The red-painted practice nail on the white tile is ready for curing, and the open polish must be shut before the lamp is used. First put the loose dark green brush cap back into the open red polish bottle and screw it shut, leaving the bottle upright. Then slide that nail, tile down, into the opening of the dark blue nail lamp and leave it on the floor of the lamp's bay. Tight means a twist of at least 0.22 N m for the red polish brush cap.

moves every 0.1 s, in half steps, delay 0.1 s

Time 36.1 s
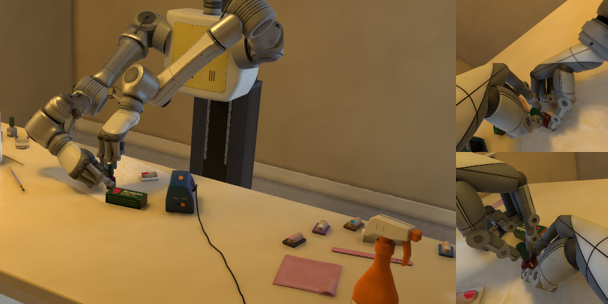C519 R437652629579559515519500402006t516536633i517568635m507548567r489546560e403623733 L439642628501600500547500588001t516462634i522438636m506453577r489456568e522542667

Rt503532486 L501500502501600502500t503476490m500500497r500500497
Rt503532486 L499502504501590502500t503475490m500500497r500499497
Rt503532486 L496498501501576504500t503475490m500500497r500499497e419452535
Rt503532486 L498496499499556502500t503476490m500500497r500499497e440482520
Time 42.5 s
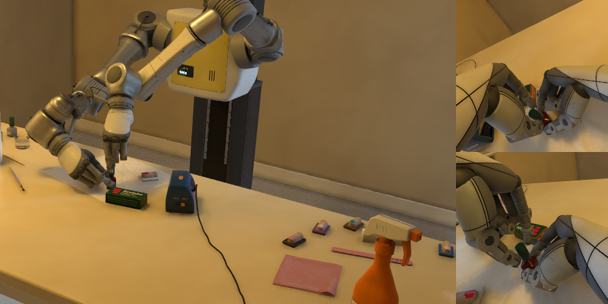C519 R437652629579559515519500402006t516536633i517568635m507548567r489546560e403623733 L439642628500600501491499600012t515469634i516429635m507454580r489456571e509541671

Rt502532486
Rt502532486 Li500501500
Rt502532486 L501498502498500499500t500496500i500504500
Rt502532486 Li500505500
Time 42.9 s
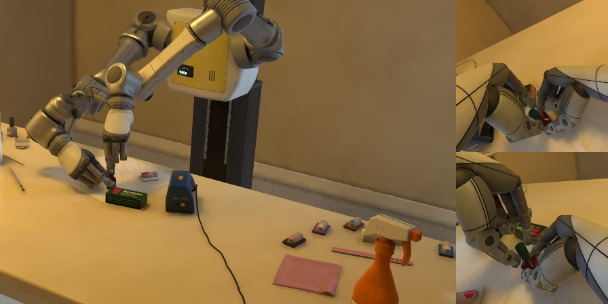C519 R437652629579559515519500402006t516536633i517568635m507548567r489546560e403623733 L439642628500600501491499600012t515469634i516429635m507454580r489456571e509541671

Rt502532486 L501498504i500505500
Rt501532486 Lt501497500i501505500
Rt501532486 Lt501497500i501505500
Rt501532486 L500498500499502502500i500501500
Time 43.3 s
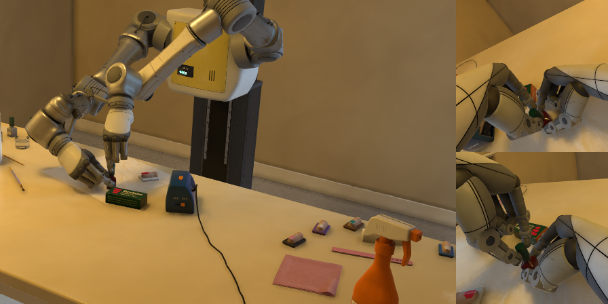C519 R438652629579559515519500402006t516536633i517568635m507548567r489546560e404623733 L439642628500600500491500600005t516465634i517435636m507453580r489456571e509541671

Rt501532486 L499498502499518502500t500499500
Rt501532486 L501500502500540500500t500493498i501510497
Rt501532486 L501500502500568500500t501484495i503520493m500500497r500500497e572524469
Rt501532486 L502498501500592500500t502476490i505527488
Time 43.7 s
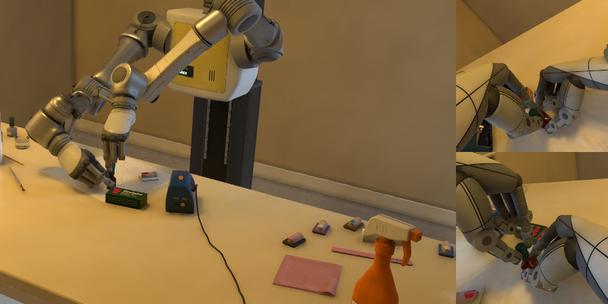C519 R437652629579559515519499402006t516535633i517567635m507548567r489546560e404623733 L439642628500600500510500599003t516463634i517436636m507453580r489456571e513540670

Rt501532486 L502498501500606500500t502476491i505525489m500500496r500500497
Rt501532486 L501498502500610500500t502476491i505525489m500500497r500500497e557502490
Rt502532486 L501500504499610502500t502477491m500500497r500500497e510476507
Rt501532486 L499502504501608502500t502476490m500500497r500500497
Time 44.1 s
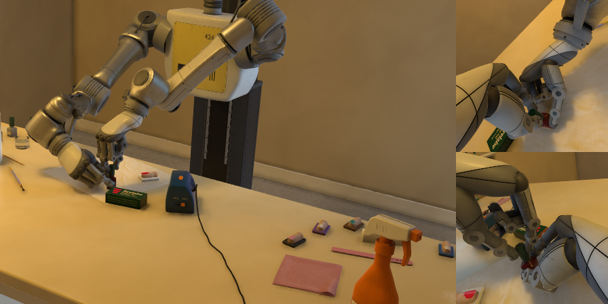C519 R438652629579559515519500402006t516535633i517567635m507548567r489546560e403623733 L439642628501600499574500567001t516463634i517438635m507453575r489456567e528543665

Rt501532486 L499498502502592501500t502476490m500500497r500499497
Rt501532486 L500496500501566502500t502477491m500500497r500499497e453498511
Rt501532486 L502498501500550500500t502476491m500500497r500499497e483524495
Rt501532486 L504498501500544500500t502476491m500500497
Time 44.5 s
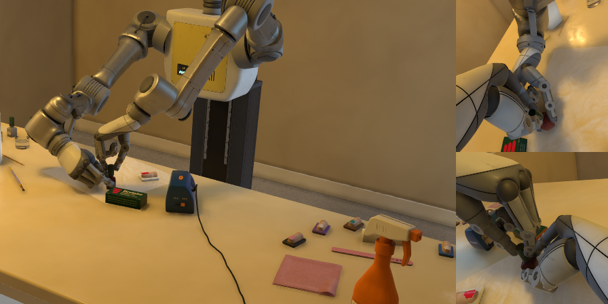C519 R437652629579559515519500402006t516535633i517567635m507548567r489546560e404623733 L438642628499600499599501514001t516463634i517438635m507453572r489455563e520537669

Rt501532486 L501498502502548499500t502476490m500500497r500499498e483542487
Rt501533486 L497498503502570501500t502476490m500499498e485570479
Rt501533486 L499498502500594500500t501478492i504522491m500499498r500498499e479606473
Rt501533486 L502498501500602500500t502476491i505524490m500499499e461630478
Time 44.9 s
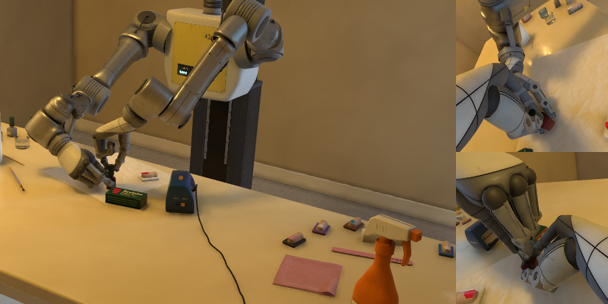C519 R437652629579559515519500402006t516535634i517567634m507548567r489546560e403623733 L438642629499600499596500470002t516463634i517438635m507452569r489454560e519545667

Rt502533486i506467484 L502498501501596498500t502476490e440644491
Rt502533486 L501500502501582498500t502476490i505525489
Rt501533486e505494497 L502500501501566498500t502476491e411636526
Rt501533486 L501498504501542498500t502476491
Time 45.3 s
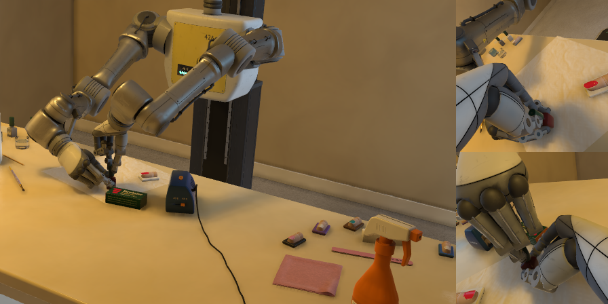C519 R438652629579559515519500402006t516535634i517567634m507548567r489546560e403623733 L439642628499600499558499419002t516462633i517438636m507452568r489453560e511568664

Rt501533486 Lt502476491
Rt501533486 L503500505501504498500t502476491
Rt501533486 L503498505t502476491
R501504504t501532486 Lt502477491
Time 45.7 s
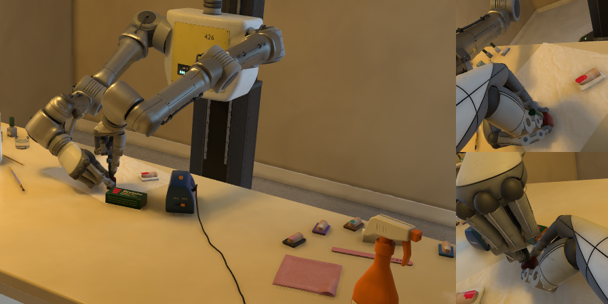C519 R438652629579559515519500402006t516535634i517567635m507548567r489546560e403623733 L439642628500600500547500412002t516462634i517437636m507452568r489453560e502580668

Rt501533486 Lt502476491
Rt501533486 Lt501479492i504523490
Rt501533486 Lt501490497i502511497
Rt501533486 Lt500501500i499500500
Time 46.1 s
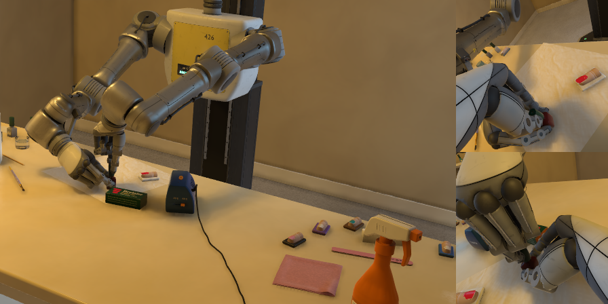C519 R438652629579559515519500402006t516535634i517567634m507548567r489546560e403623733 L438642628500600500547500412001t516462634i522438636m507452568r489453560e502581668

Rt501533486 Li495499500
Rt501533486 Lt500501500i498499500
Rt501533486 Li499500499
Rt501533486 Lt500502500i499499499
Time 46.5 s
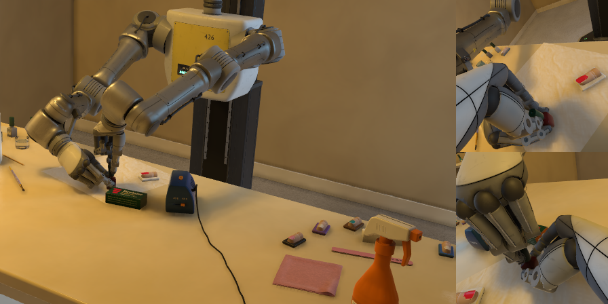C519 R437652629579559515519500402006t516535634i517567635m507548567r489546560e403623733 L438642628500600500547500412005t516465634i518435636m507452568r489453560e502581668

Rt501533486 Lt499506500i498494499m500500502r500501502
Rt501533486 Lt499506500i498493499r500502505
Rt501533486 Lt500503500m500501507r500501506
Rt501533486 Li500498500m500501504r500501506
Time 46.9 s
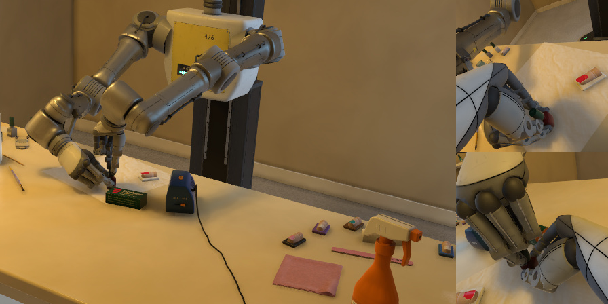C519 R438652629579559515519500402006t516535634i517567634m507548567r489546560e403623733 L438642628500600500547500412013t515470634i516429635m507452570r489455563e502581668

Rt501533486 Li500501500m499501507r500501505
Rt501533486 Lm499500506r500502504
Rt501533486 Lr500501503
Rt501533486 Lr500501502
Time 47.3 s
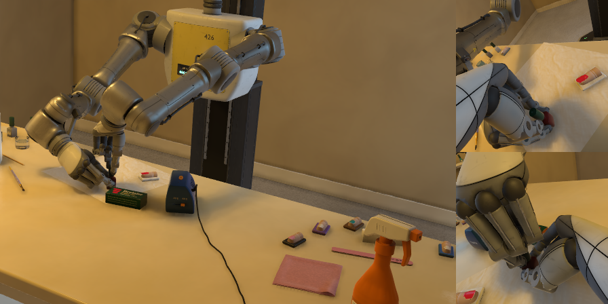C519 R438652629579559515519500402006t516535634i517567634m507548567r489546560e403623733 L438642628500600500547500412012t515470634i516429635m507453578r489456570e502581668

Rt501533486 Lm500500502e499498504
Rt501533486 L505500506500488500500
Rt501533486 L505500506500468500500
Rt501533486 L503500505499440502500e582440470
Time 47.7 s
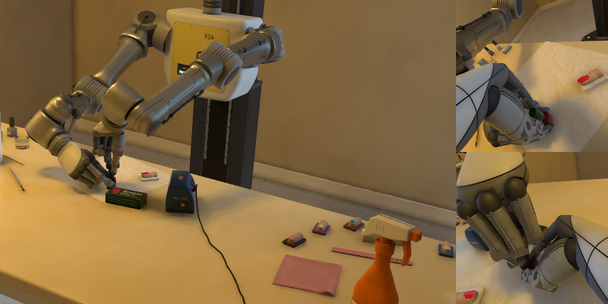C519 R437652629579559515519500402006t516535634i517567634m507548567r489546560e403623733 L438643628501600500552500415012t515469634i516429635m507453580r489457571e503577667

Rt501533486 L501494504498414501500
Rt501533486 L501494504499398502500
Rt501533486 L501494504499392504500
Rt501533486 L499496502499390504500
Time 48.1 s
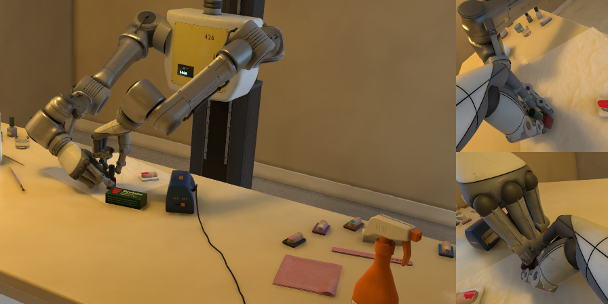C519 R438652629579559515519500402006t516535634i517567634m507548567r489546560e403623733 L439643628501600500592499461012t515469634i516429635m507453580r489457571e522561662

Rt501533486 L499496502499390502500
Rt501533486 L499496504499406502500
Rt501533486 L499496504498436501500
R501504504t501533486 L499498502498458501500
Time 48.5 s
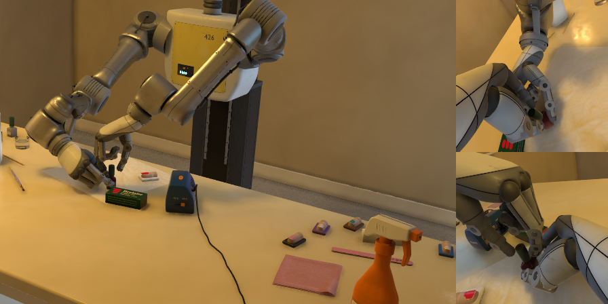C519 R438652629579559515519500402006t516535634i517567634m507548567r489546560e403623733 L439642629500600500596500530012t515469634i516429635m507453580r489457571e529545665

R501504504t501533486 L500498500498466499500
Rt501533486 L499498502500468500500
Rt501533486 L498496501500468500500
Rt500533486 L496496501499466502500e468482516
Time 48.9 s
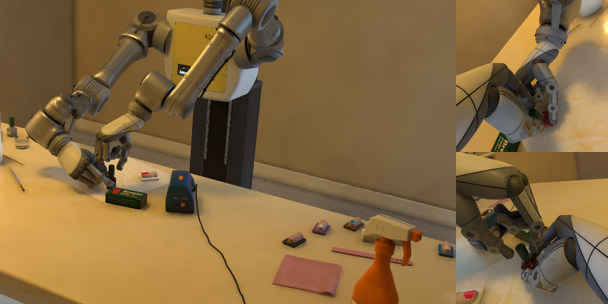C519 R438652629579559515519500402006t516535634i517567634m507548567r489546560e403623733 L439642628499600500585500552012t515469634i516429635m507453580r489457571e523537669

Rt500533486 L496496499498444501500e463482519
Rt500533486 L504502501499414498500e456490516
Rt500533486 L503500503499396498500e454510507
Rt500533486 L503504505499392498500e462542493
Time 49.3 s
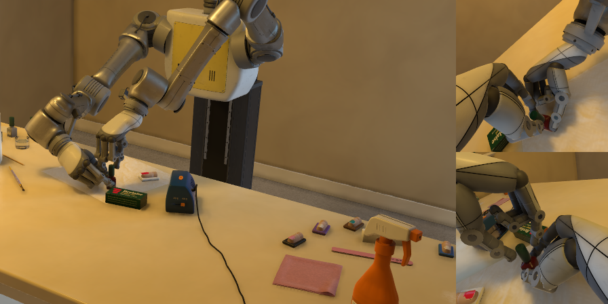C519 R437652629579559515519500402006t516535634i517567635m507548567r489546560e403623733 L438642628498600500552501586012t515469634i516429635m507453580r489457571e516532673

Rt500533486 L503504505499406498500e468556487
Rt500533486 L503502505501430498500e475556486
Rt500533486 L501498504501460498500e484538491
Rt500533485 L499498502501484498500
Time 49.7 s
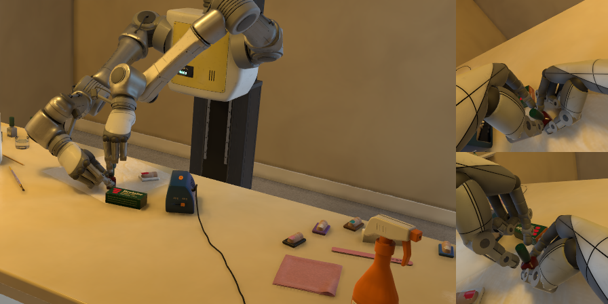C519 R437652629579559515519500402006t516535634i517567634m507548567r489546560e403623733 L439642628499600500495500600012t515469634i516429635m507453580r489457571e512540671

Rt500533485 L499498502
Rt500533486 L499500502498500499500
Rt500533486
Rt500533486 L500498500
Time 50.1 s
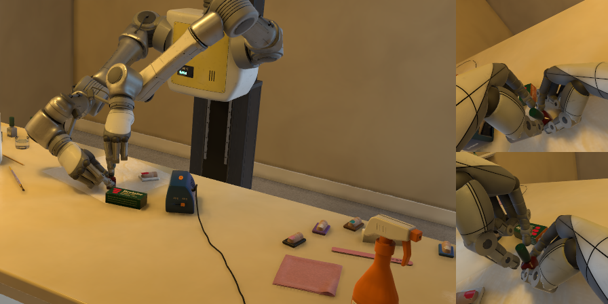C519 R437652629579559515519500402006t516535634i517567634m507548567r489546560e403623733 L439643628500600499491501600012t515469634i516429635m507453580r489457571e511542670

Rt500533486
Rt500533486
Rt500533485 Lt500498500i500501500
Rt500533485 L499498502502500501500t500496500i500503500
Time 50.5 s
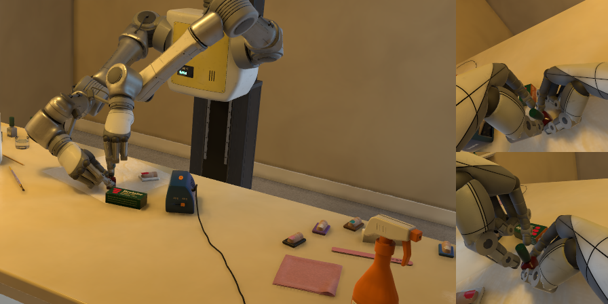C519 R437652629579559515519500402006t516535634i517567634m507548567r489546560e403623733 L439642628500600499491501600012t515469634i516429635m507453580r489457571e510542670

Rt500533486
Rt500533486 L500498500t500497500i500504500
Rt500533486 Lt500497500i500504500
Rt500533485 Lt500497500
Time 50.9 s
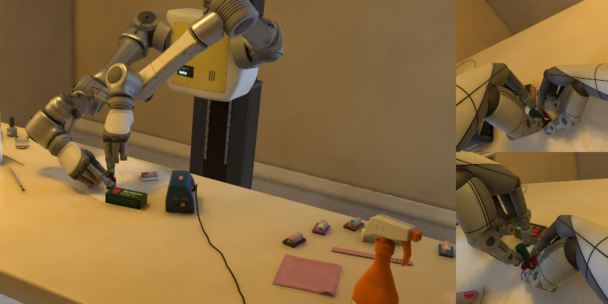C519 R437652629579559515519500402006t516535634i517567634m507548567r489546560e403623733 L439642628500600500491500600006t516465634i516432635m507453580r489457571e511542670

Rt500533485 Lt500497500i500504500
Rt500533486 Lt500501500i501504500
Rt500533486 L501498502500508500500t500498499i500502499
Rt500533485 L501498502500528500500t502484495i503515495m500500498r500500498
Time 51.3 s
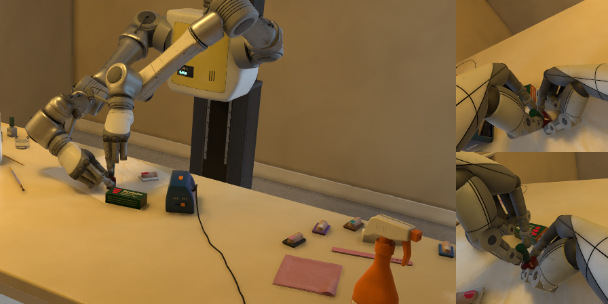C519 R437652629579559515519500402006t516535634i517567634m507548567r489546560e403623733 L439642628500600500492500600004t516465634i517436636m507453580r489457571e511542670

Rt500533485 L499500502500554500500t504470488i505526488m500500496r500500497
Rt500533485 L500498500500582500500t504465484i506533483r500500497e564506479
Rt500533485 L501498502500600500500t504467484m500500497r500500497
Rt500533486 L503498503499608502500t504467484m500500497r500500497e580524475
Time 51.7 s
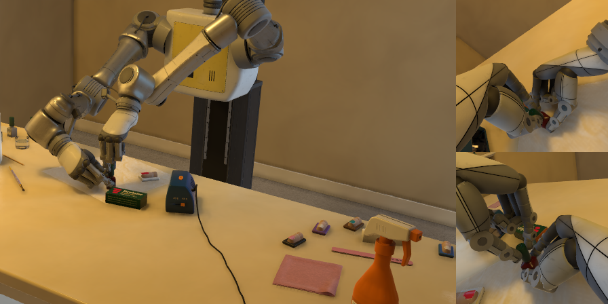C519 R437652629579559515519500402006t516535634i517567635m507548567r489546560e403623733 L438642628501600500535500594000t517462633i517437635m507453577r489457568e519542668

Rt500533486 L501498502501606502500t504467484i506532483m500500497r500500497
Rt500533486 L501500502501598502500t504467485m500500497r500499497
Rt500533485 L497502503501590502500t504468485m500500497r500499497
Rt500533485 L496498501501572504500t504467484m500500497r500499497e422458532
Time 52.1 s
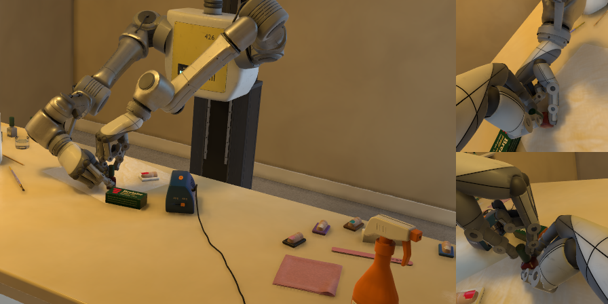C519 R437652629579559515519500402006t516535634i517567634m507548567r489546560e403623733 L439643628501600500588499547000t517461633i517437635m507453573r489456564e530542666

Rt500533485 L498496499499552502500t504467484m500500497r500499497e452494513
Rt500533486 L506500502501542498500t504467484m500500497e482520497
Rt500533485 L506500502502538499500t504467484m500499497r500499499
Rt500533485 L501498502502538501500t504467484r500498499e488532490
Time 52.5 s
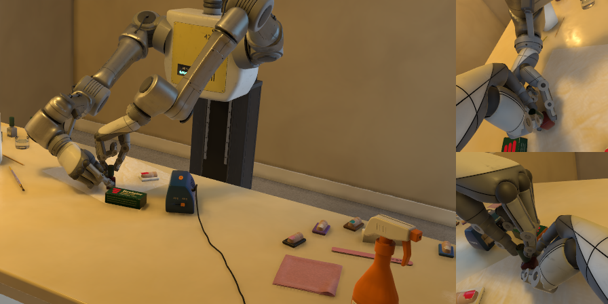C519 R437652629579559515519500402006t516535634i517567634m507548567r489546560e403623733 L439642628500600499599500510000t517461633i517437635m507453570r489455561e521538669

Rt500533485 L499498502502542501500t504467485e494542486
Rt500533485 L499498502500566500500t503474489i505526488m500499499r500499499e488570478
Rt500533485 L499498504500592500500t502481493i504520492e479608473
Rt500533485 L499498502500604500500t502477491i504523490e462634481
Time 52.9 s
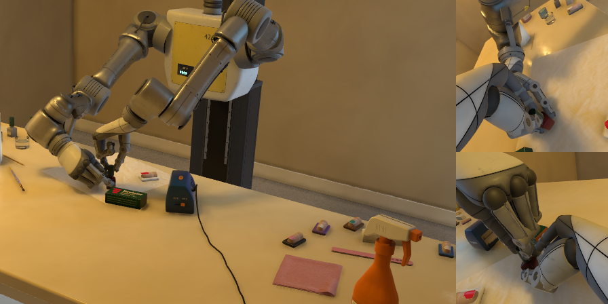C519 R437652629579559515519500402007t516535634i517567634m507548567r489546560e403623733 L438642628500600499596500470001t517462633i517437635m507451568r489453560e520545666

Rt500534485 L502500499502602499500t503471488i505528487e430652498
Rt500534486 L501500502502586499500t504468485i502531484
Rt500534486 L503500505502564499500t504467484i500532482e408634531
Rt500533485 L502500507501538498500t505467485i505532483
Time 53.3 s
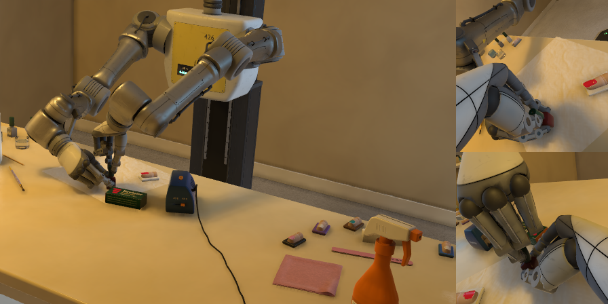C519 R437652629579559515519500402007t516535634i517567634m507548567r489546560e403623733 L438642628499600500557500418001t517461634i518437635m507451568r489453560e509570665

Rt499533485 Lt505467485
Rt499533485 Lt504468485
Rt499533485 Lt505467484
Rt499533485 Lt503473489i505527488
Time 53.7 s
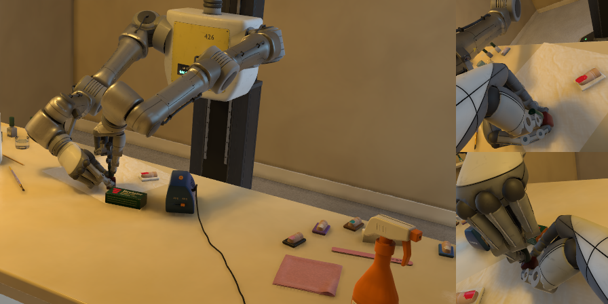C519 R437652629579559515519500402006t516535633i517567634m507548567r489546560e403623733 L439643628500600500547500412001t517461634i517437635m507451567r489453560e501581668

Rt499533485 Lt501489497i502511497
Rt499533485 L500500506499500502500t500501500i500499500
Rt499533485
Rt499533485
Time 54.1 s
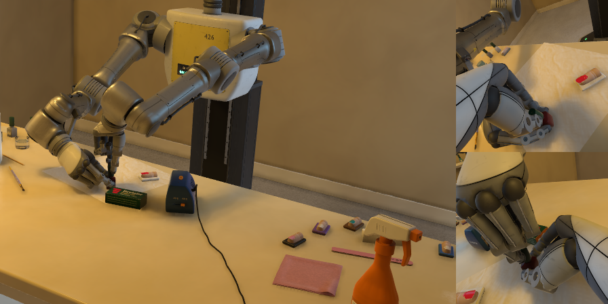C519 R437652629579559515519500402006t516535633i517567634m507548567r489546560e403623733 L438642628500600500547500412003t516462634i517435636m507451567r489453560e501581668

Rt499533485 Lt500501500i500500499
Rt499533485 Lt500502500i500498500
Rt499533485 Lt499507500i499495500m500500502r500501503
Rt499533485 Lt499507500i499494500m500502507r500501505
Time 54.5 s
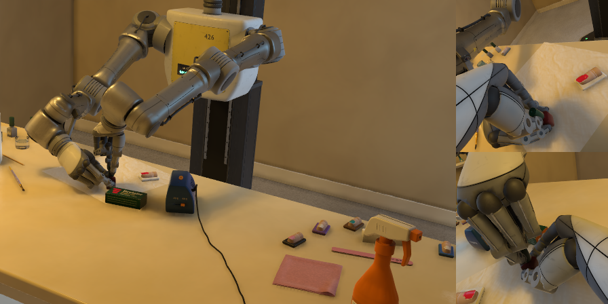C519 R437653629579559515519500402007t516535633i517567634m507548567r489546560e403623733 L438643628500600500547500412006t516464634i517433635m507451567r489453560e501581668

Rt499533485 Lt499505500i499496500m500501505r500501506
Rt499533485 L504496507t500501500i500499500m500501507r500501506
Rt499533486 Li500501500m500499504r500501505
Rt499533486 L505498506500498500500m500499504r500502505
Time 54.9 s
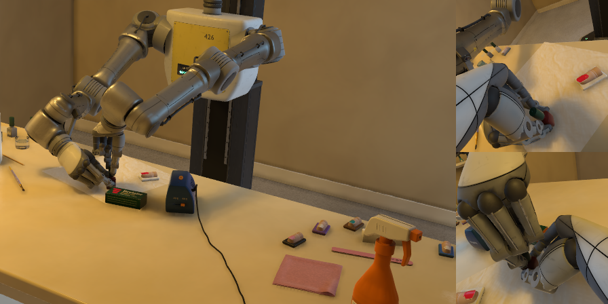C519 R437653629579559515519500402007t516535633i517567634m507548567r489546560e403623733 L438643628500600500547500412013t515470634i516428635m507453575r489455567e501581668

Rt499533485 L505500506500480500500m500500502e532482484
Rt499534485 L504500507500458500500m500500502
Rt499534485 L505494506498432499500
Rt499534485 L503494505498410499500m499500502
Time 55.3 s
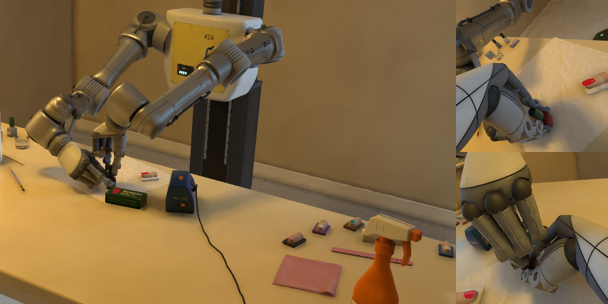C519 R438653629579559515519500402007t516535633i517567634m507548567r489546560e403623733 L438643628500600500564500423013t515470634i516429635m507452578r489457571e508575665

Rt499534485 L501494504499396502500
Rt499534485 L501494504499394504500
Rt499533485 L499496502499412504500m500501501
Rt499534485 L499496502499436502500
